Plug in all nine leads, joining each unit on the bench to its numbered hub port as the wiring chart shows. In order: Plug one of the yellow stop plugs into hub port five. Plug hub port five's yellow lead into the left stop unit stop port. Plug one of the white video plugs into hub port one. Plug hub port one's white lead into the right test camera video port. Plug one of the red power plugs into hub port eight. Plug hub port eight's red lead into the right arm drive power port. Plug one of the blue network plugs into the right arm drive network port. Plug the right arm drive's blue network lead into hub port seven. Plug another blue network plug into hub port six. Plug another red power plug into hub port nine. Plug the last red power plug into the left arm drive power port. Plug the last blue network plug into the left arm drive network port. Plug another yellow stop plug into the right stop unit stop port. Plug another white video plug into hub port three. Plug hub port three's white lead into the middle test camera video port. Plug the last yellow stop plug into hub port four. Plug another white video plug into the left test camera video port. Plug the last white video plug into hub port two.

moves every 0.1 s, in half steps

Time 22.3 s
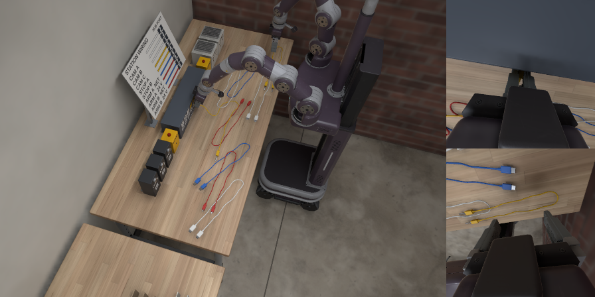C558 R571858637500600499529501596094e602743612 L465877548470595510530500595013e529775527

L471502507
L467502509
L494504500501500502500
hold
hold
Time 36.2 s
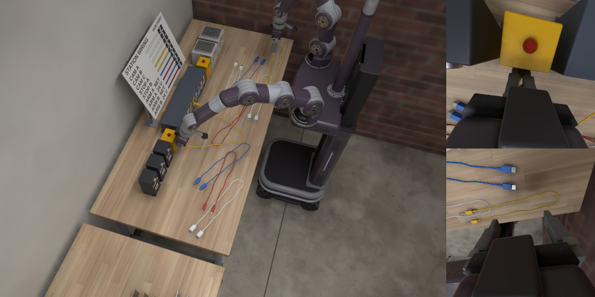C558 R572858637500600499529501596094e602743612 L446877488468594511530499595013e521787492

L471498507500498506500
L494502502500500500500
L494500502500500504500
hold
hold
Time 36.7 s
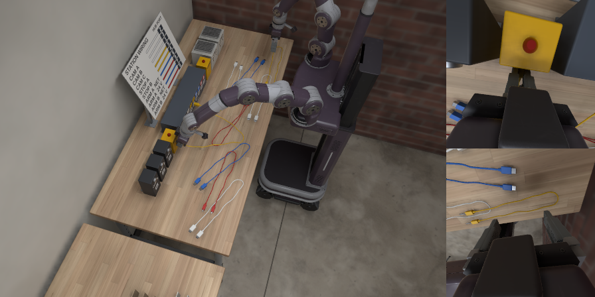C558 R571858637500600499529501596094e602743612 L446877488468594511530500595013e522785492

L493500503501500502500
hold
L493498503
L496498501500500504500
L503498501
L504498500
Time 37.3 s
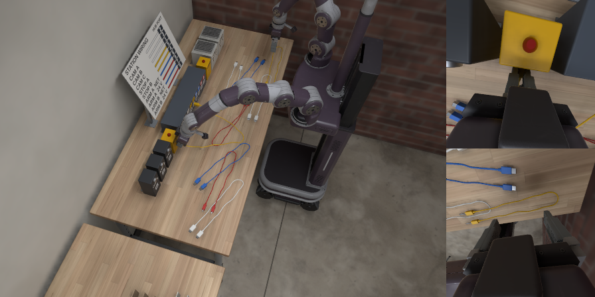C558 R571858637500600499529501596094e602743612 L446877488467594510530500595013e522785492

hold
L504496500
hold
L504496500503500501510
L504496500503500501509
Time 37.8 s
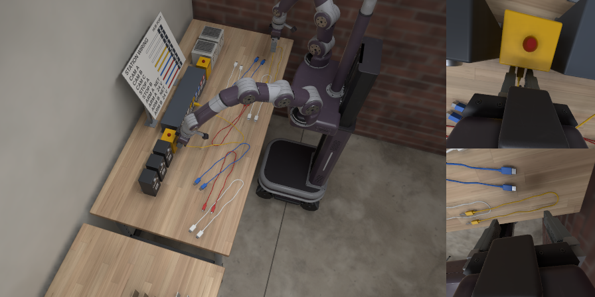C558 R571858637500600499529501596094e602743612 L446877487466593511530499595023e522784492

L504496500500500500500
hold
hold
hold
L502498499
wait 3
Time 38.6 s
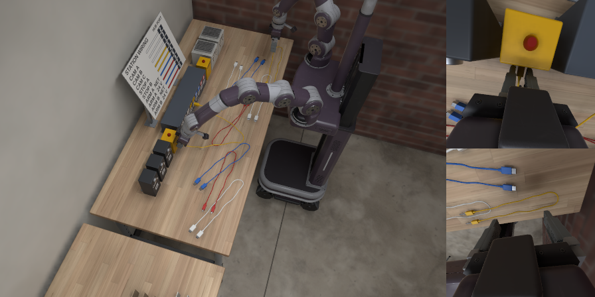C558 R571858637500600499529501596094e602743612 L446877487466593511530499595022e523784492

hold
L504486500
L510472503
L519462514500504500500
L525458531500512500505
